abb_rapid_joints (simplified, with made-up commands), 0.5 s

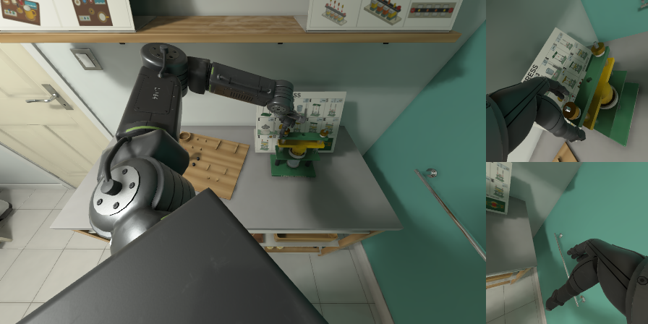R joints 133 57 -118 115 -97 67 -122, 520 -229 406, 0 0 -100, 100 0 0, 81, tips 13 -10 103, 18 89 104, 3 90 105, -11 90 102, -24 88 86. L joints 107 62 -119 107 59 -57 70, 556 307 238, -2 -1 -100, -98 -21 2, 69, tips 13 2 104, 20 -80 105, 5 -80 105, -9 -34 52, -18 -33 48. Torso joints 819. Base. Head 48 52. Camera 103 57 663, 41 46 -79, 74 -67 0
T_ROB_R: MoveAbsJ [132.5,57.1,-118.3,114.5,-97.4,67.3,-121.9], v10, fine, tool0;
T_ROB_R: g_MoveTo 80.6;
T_ROB_R: Set_thumb [12.5,-10.4,103.3];
T_ROB_R: Set_index [17.8,89.0,104.3];
T_ROB_R: Set_middle [3.3,89.6,105.3];
T_ROB_R: Set_ring [-10.6,89.9,102.2];
T_ROB_R: Set_little [-23.7,87.8,85.8];
T_ROB_L: MoveAbsJ [106.9,62.0,-119.1,107.3,58.6,-56.9,69.9], v10, fine, tool0;
T_ROB_L: g_MoveTo 69.2;
T_ROB_L: Set_thumb [12.5,1.7,104.4];
T_ROB_L: Set_index [20.0,-80.0,105.3];
T_ROB_L: Set_middle [5.5,-80.3,105.0];
T_ROB_L: Set_ring [-8.6,-34.5,52.4];
T_ROB_L: Set_little [-18.1,-33.1,47.9];
Set_torso [819.5];
Set_base [0.0,0.0,0.0];
Set_head [48.0,52.0];

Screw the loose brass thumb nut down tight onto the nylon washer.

T_ROB_R: MoveAbsJ [132.7,57.1,-118.3,114.7,-97.4,67.4,-121.8], v10, fine, tool0;
T_ROB_L: MoveAbsJ [106.3,47.0,-121.0,94.1,61.4,-73.6,100.1], v150, fine, tool0;
T_ROB_L: g_MoveTo 70.2;
T_ROB_L: Set_thumb [12.5,2.4,104.4];
T_ROB_L: Set_index [20.0,-80.7,105.3];
T_ROB_L: Set_middle [5.5,-80.2,105.2];
T_ROB_L: Set_ring [-8.5,-34.1,55.6];
T_ROB_L: Set_little [-17.8,-32.8,49.6];
